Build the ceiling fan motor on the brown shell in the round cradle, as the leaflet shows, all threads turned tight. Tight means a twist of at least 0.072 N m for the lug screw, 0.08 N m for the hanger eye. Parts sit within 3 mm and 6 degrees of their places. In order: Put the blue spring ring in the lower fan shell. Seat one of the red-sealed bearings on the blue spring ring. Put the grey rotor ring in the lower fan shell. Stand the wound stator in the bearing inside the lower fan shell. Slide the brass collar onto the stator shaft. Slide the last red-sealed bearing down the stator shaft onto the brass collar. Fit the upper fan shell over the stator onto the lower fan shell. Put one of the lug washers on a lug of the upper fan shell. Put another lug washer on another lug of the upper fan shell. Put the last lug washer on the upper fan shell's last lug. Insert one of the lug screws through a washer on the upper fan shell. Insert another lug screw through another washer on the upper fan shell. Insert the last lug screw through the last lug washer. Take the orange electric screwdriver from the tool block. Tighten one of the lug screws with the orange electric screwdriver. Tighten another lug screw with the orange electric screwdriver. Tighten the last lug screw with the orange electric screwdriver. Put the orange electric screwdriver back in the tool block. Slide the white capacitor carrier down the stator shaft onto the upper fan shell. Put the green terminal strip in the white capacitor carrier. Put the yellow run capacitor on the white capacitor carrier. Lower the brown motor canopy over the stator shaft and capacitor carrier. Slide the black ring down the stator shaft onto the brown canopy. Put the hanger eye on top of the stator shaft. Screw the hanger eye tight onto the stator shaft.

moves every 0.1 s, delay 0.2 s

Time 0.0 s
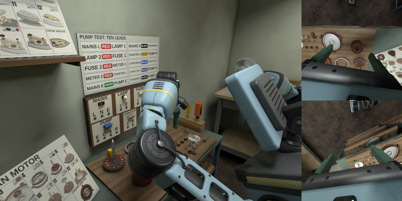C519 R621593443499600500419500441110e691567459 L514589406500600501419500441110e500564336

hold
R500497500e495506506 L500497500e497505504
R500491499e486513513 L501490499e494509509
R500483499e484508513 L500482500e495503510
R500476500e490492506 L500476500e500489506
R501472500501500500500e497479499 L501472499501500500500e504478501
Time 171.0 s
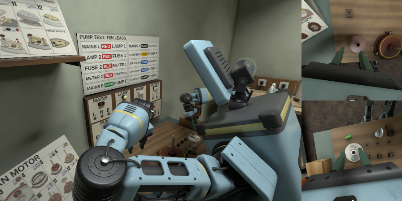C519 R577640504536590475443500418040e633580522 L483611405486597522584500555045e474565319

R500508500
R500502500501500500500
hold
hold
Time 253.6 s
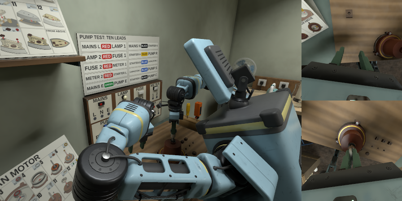C519 R530614446500600500537500593008e587552498 L484611405486597522584500555046e474563319

R500499500500555500500e504481491
R500499500500556500500
R500499500500556500500
R500499500500555500500
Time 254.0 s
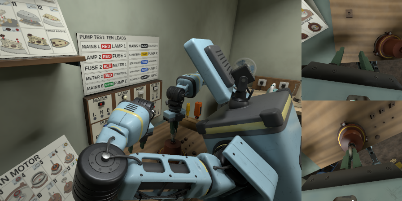C519 R530614447500600499593500536008e589544495 L484611405486597522584500555046e474563319

R500499500500555500500
R500499500500542500500
R500498500500521500500
hold
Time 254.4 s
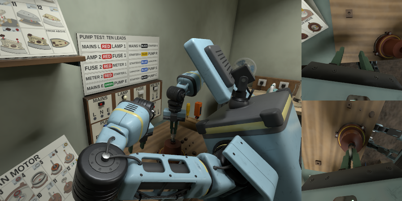C519 R530614446500600500593500463008e590538491 L484611405486597522584500555046e474563319

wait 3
R500497500
hold
R500496500
hold
hold
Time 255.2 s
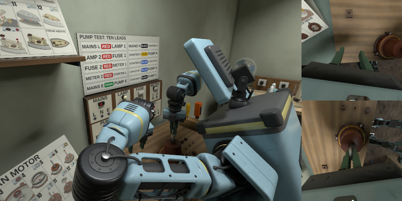C519 R530614447500600499591500458008e590538491 L483611405486597522584500555046e474563319

hold
R500500500
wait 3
R500500500500500500539
hold
hold
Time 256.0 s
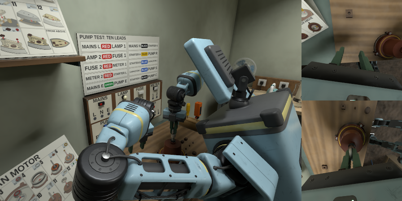C519 R530614447500600499591500458008e590538491 L484611405486597522584500555046e474563319

hold
hold
hold
R501499500500492500500
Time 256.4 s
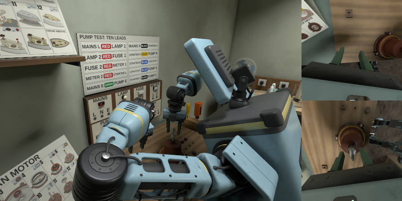C519 R530614447500600500591500458047e590538491 L484611405486597522584500555046e474563319

R500498500500472500500
R500498500500455500500
R500499500500449500500
R500500500500447500500
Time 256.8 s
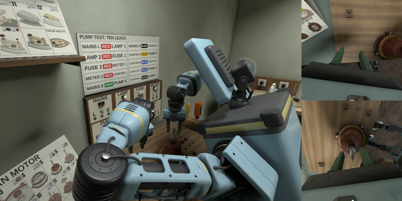C519 R530613446500600500599500484047e590541493 L484611405486597522584500555046e474563319

R500500500500447500500
R500500500500448500500
R500500500500448500500e497512505
R500500500500447500500
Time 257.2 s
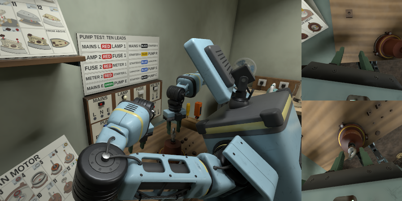C519 R530613446500600500581500559047e588549497 L484611405486597522584500555046e474563319

R500500500500447500500
R500500500500447500500
R500501500500447500500
R500501500500448499500e497511503
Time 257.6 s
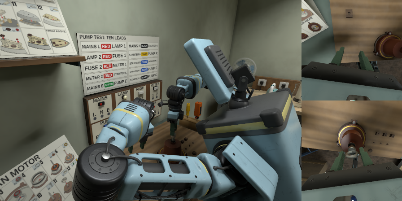C519 R530613446500600500516500599047e587555499 L484611405486597522584500555046e474563319

R500500500500448499500
R500500499499448500500
R500500500499448500500
R500500500500455500500
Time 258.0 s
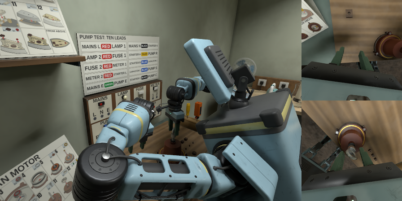C519 R530613446500600500442500581047e585560501 L484611405486597522584500555046e474563319

R500500500500476500500
R500500500500492500500
hold
R500500500500500500460
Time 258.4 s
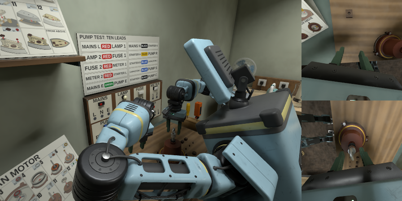C519 R530613447500600500409500542047e585563501 L484611405486597522584500555046e474563319

R500500500500501500460
R500500500500501500460
R500500500500500500470
hold
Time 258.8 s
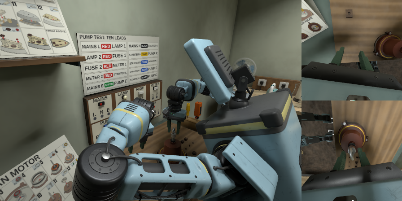C519 R530613447500600500409500542023e585563501 L484611405486597522584500555046e474563319

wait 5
R500502500
hold
hold
R500503500
R500506500
R500509500500504500500
R500511500500514500500
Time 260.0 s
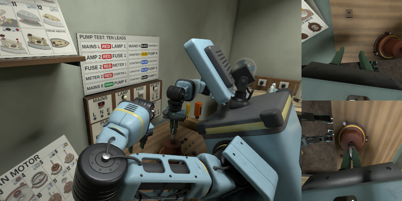C519 R530613447500600500409500542008e585563501 L484611405486597522584500555046e474563319

R500512500500522500500
R500512500500526499500
R500512500500526499500
R500513501500526500500
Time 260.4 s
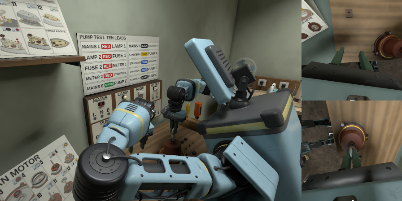C519 R530613446499600500418499557008e585562501 L484611405486596522584500555046e474563319

R500513501500527500500
R500512501500528500500
R500513500500527499500
R500513500500526499500
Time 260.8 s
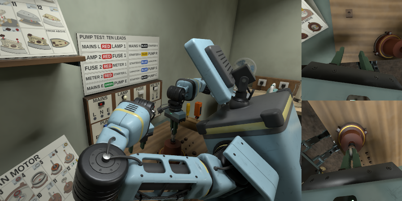C519 R530613446499600500450500587008e585560501 L484611405486597522584500555046e474563319

R500513501500524500500
R500512501500520500500
R500512501500515499500
R500513501500510499500
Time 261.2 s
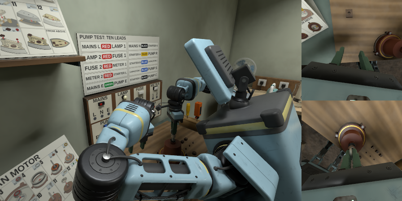C519 R530613446499600500480500598008e586559501 L484611405486597522584500555046e474563319

R500513501500506500500
hold
hold
R499501501
